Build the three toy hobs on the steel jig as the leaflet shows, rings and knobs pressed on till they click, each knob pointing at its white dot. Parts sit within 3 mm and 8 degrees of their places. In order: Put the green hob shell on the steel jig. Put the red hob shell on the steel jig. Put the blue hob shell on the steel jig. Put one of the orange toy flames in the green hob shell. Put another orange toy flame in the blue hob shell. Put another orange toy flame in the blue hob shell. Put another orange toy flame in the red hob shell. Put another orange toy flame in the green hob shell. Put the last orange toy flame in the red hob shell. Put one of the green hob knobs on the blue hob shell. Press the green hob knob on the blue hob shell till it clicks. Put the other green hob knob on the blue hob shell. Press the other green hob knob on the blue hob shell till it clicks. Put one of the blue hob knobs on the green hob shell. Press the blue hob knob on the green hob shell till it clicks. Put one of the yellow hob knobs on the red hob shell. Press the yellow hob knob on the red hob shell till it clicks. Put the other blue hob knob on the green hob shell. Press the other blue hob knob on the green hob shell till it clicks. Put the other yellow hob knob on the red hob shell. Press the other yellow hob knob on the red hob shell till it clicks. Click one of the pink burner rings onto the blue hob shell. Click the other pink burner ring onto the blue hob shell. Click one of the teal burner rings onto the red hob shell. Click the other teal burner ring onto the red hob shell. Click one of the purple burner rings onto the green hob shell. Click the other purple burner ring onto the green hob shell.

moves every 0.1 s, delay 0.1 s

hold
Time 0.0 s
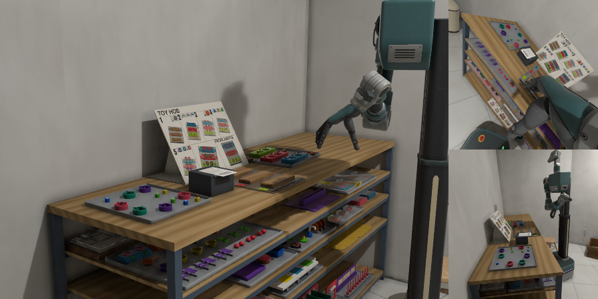C511 R587570639500600500404500529096t515488623i521606624m504606625r487607622l472604602e639556703

hold
hold
Re499504498
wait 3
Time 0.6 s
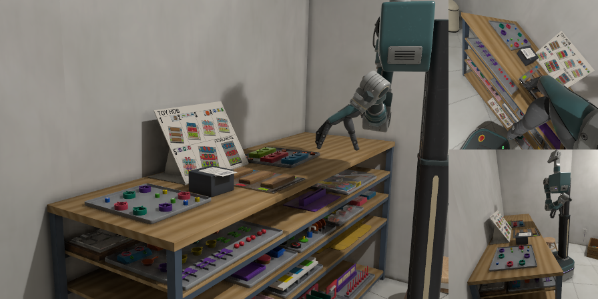C511 R587570639500600500404500529096t515488623i521606624m504606625r487607622l472604602e638557702

hold
hold
Re493499503
Re487499505
hold
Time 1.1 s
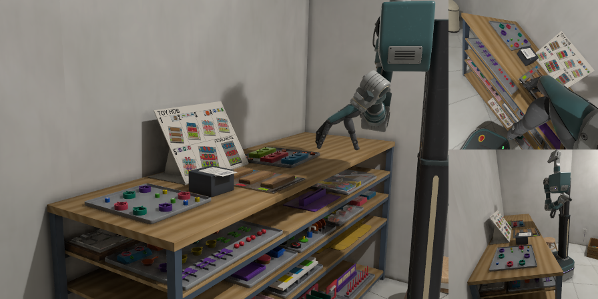C511 R587570639500600500404500529096t515488623i521606624m504606625r487607622l472604602e637556703

R501500500
hold
hold
hold
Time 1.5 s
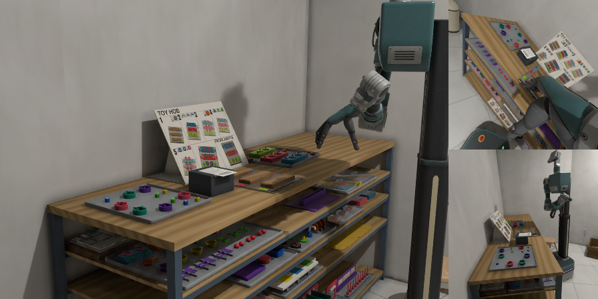C511 R587570639500600500404500529096t515488623i521606624m504606625r487607622l472604602e635556704

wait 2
Ri501500500m501500500r500484501l500495502
Ri502500500r500456492l502471507
Ri502500500m502500500r502438465l506442491
Rr503454448l507442463
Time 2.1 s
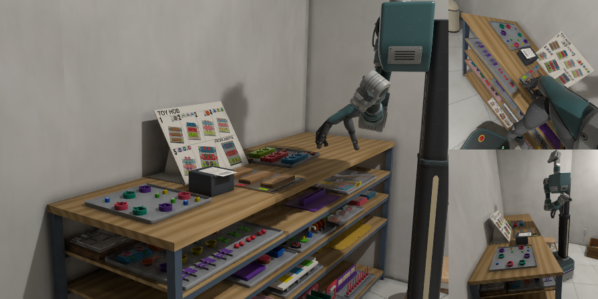C511 R587570639500600500404500529096t515488623i523605624m505606625r487573618l473584609e635556704

Rl505469455
Rr501497481l501494468
hold
Rt500501500i500495501m500498500r500500496l500500495
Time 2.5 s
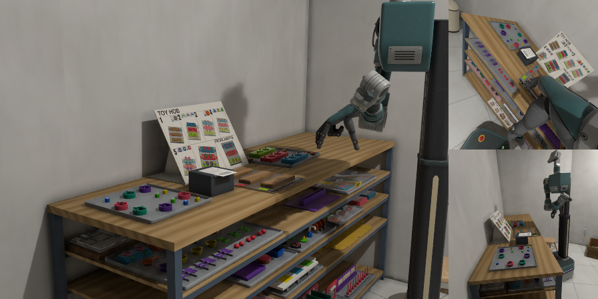C511 R587570639500600500404500529096t515488623i523606624m506606625r490540570l479539563e635556704

R498502510t500507501i500490501m500493500
R495504523500501500500t500512501i501486501m500488500
R491506537500502500500t500515501i501489500m500488500e495503534
R489507546500502500500t500506500i500496500m500489500e493501544
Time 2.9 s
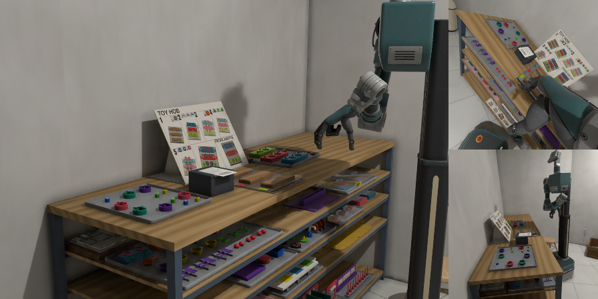C511 R586571645500600500405500530082t515497624i524593626m506597625r490540567l478539559e636557708

R487508552500502500500t500505500i500497500m500495500e499500547
R487508552500502500500t500504500m500499500e505499546
R487508552501502500500t500509500i500496500m500499500r500501498l501500499e507497545
R487508551501503500500t500502500i499500500r500501499l501500500e509495544
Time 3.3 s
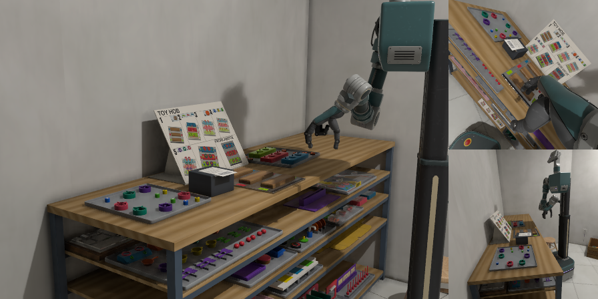C511 R580574667500600499405500533069t515505624i524588626m506590625r490540567l478539559e635557727

R487508551500503500500t500499500i500501500e510492544
R487508551500502500500i500501500r500500501l500500501
R487508551501502500500t500498500
R488508551501502500500
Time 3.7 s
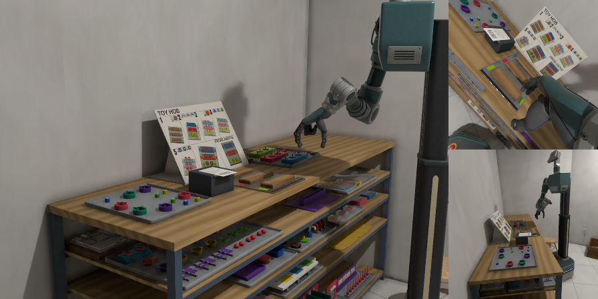C511 R574578690500600500407500536067t515506624i524588626m506589625r490540566l479539559e640554746

R488508550500503500500e512483540
R487508550
R487507551500502501500
R488508551500503500500
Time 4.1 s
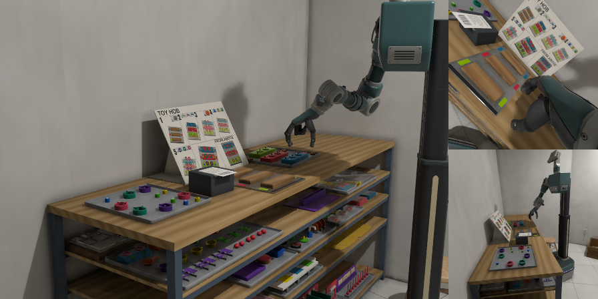C511 R568581712500600500408500539068t515506624i524588626m506589625r490540566l479539560e645547763

R488508551500503500500
R487507551501502500500e509477529
R487508551501502501500e508477527
R487508551500503501500e508478523
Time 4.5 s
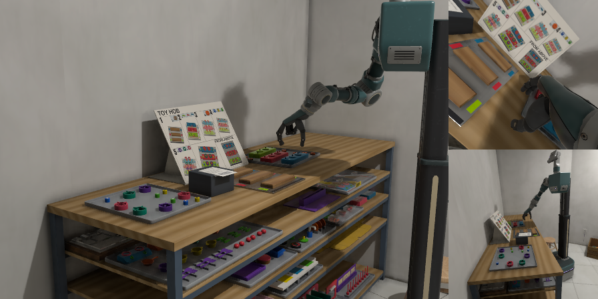C511 R562584735500600500409500542068t515506624i524588626m506589625r490540566l479539560e650538776

R488507551500503500500
R487507551500502500500
R487507551500502500500
R487507551500503501500
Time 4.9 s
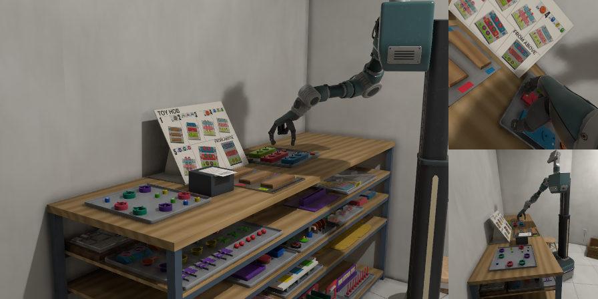C511 R557588757500600499411501545068t515506624i524588626m506589625r490540566l479539560e652530784

R488507551501503501500
R488507551501502500500
R488507551501502500500
R487507551500502501500e491491506
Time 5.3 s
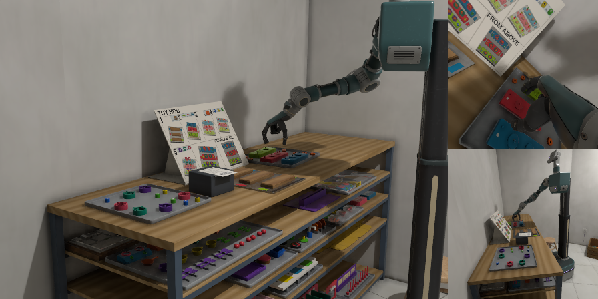C511 R551592780501600500412501548068t515506624i524588626m506589625r490540566l479539560e652525788

R487507551500503501500e488492505
R487507551
R488507549501502500500
R488507548501502500500
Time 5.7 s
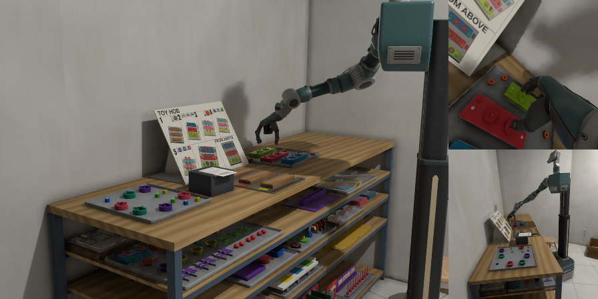C511 R545595802500600499414500551068t515506624i524588626m506589625r490540566l479539560e647522790

R490507539501502500500
R493508528
R497505514
R500501504
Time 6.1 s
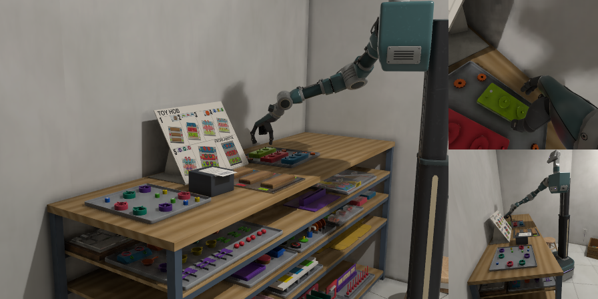C511 R541599818501600500415501553068t515506624i524588626m506589625r490540566l479539560e639522789

hold
hold
hold
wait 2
R501499497
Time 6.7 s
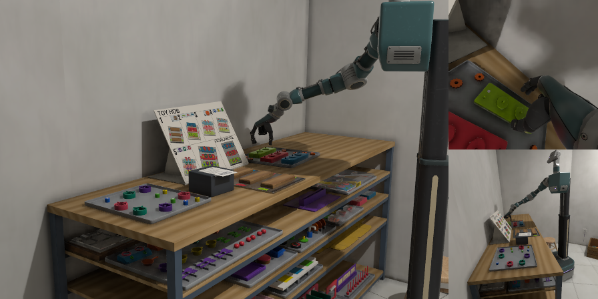C511 R541599818500600500415500553068t515506624i524588626m506589625r490540566l479539560e639522789

hold
hold
hold
R502506496500501500500
R502512493
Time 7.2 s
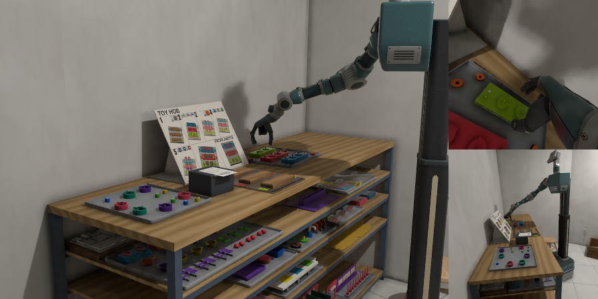C511 R541599818500600500415500553068t515506624i524588626m506589625r490540566l479539560e639522789

R502516494
R501515496500501501500
R501514498
R501512498
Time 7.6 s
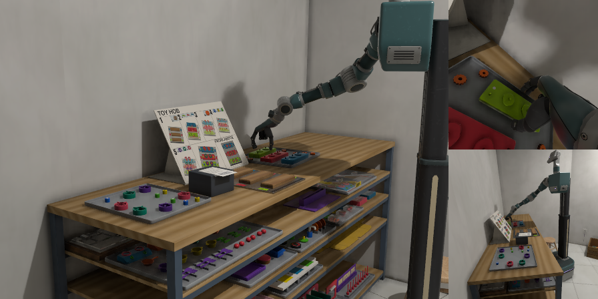C511 R542605816500600500416500554068t515506624i524588626m506589625r490540566l479539560e638525786

R501507499
hold
R501499498
hold
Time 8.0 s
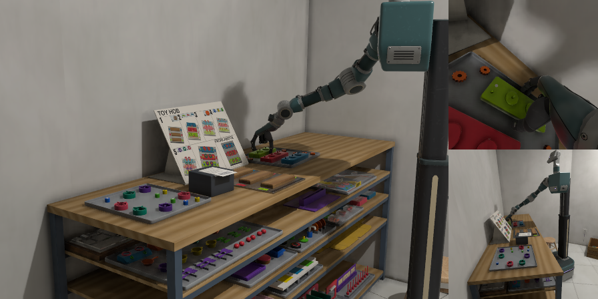C511 R542609816500600500416500554068t515506624i524588626m506589625r490540566l479539560e636527785

Rt500503500i500498500m500497500
Rt500505500i500496500m500495500
Rt500505500i500496500m500495500
Rt500505500i500496500m500495500
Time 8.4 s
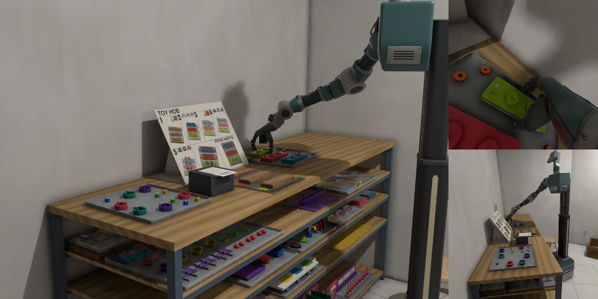C511 R542609816500600500416500554063t515508624i524586626m506586625r490540566l479539560e637527785

Rt500504500i500496500m500495500
Rt500504500i500495500m500495500
Rt500499500i500495500m501500500
Rt500504500i500499500m500498500
Rt501513499i500496500m500495499r500500497l500501498
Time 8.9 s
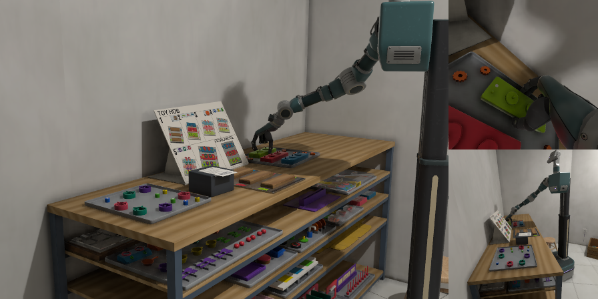C511 R542609816500600500416500554056t515510624i524581626m506581626r490540566l479539560e637527785

Rt501522497i499492499m500490498l501500497
R501497499t501523497i499490499m500489498r500500497l501500497
R501485499t501523496i499488498m500487497r500500497l501500497
R501473497r500500497
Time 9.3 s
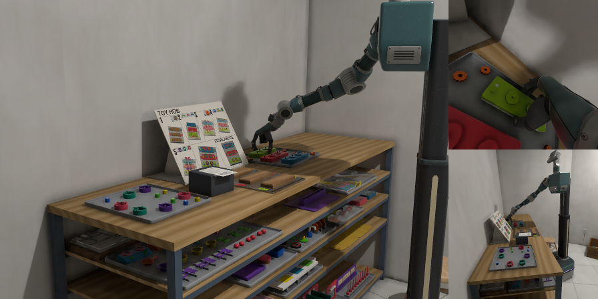C511 R542609816500600500416500554053t515513624i524581626m506581626r490540564l479539557e637527785

R501466487r500500497l500500498
R501469473r500500497l500500498e512490510
R502480459e509497504
R502493448500501499500i499489499r500501497l500501498e506506496
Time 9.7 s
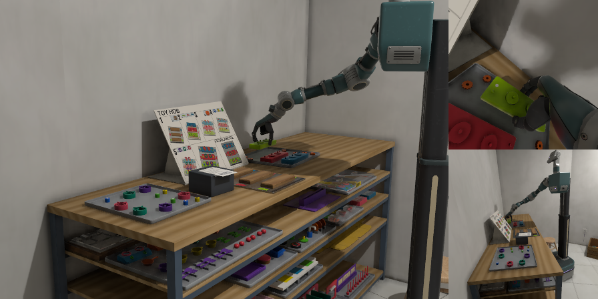C511 R542596811499600500416499554053t515513624i524580625m507581625r491540560l479539554e642522789

R502499442
R502500442500501500500
R503500443r499501499l500501499
R503500442500501500500
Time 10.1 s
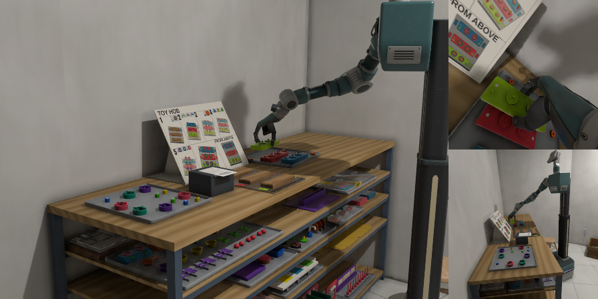C511 R542595788500600500417500556053t515513624i524580625m507581625r491541557l479540552e644527786

R502499443
R502499443500501500500r500501499l500501499e491516483
R502499443e489516482
R502500442500501500500e488518478
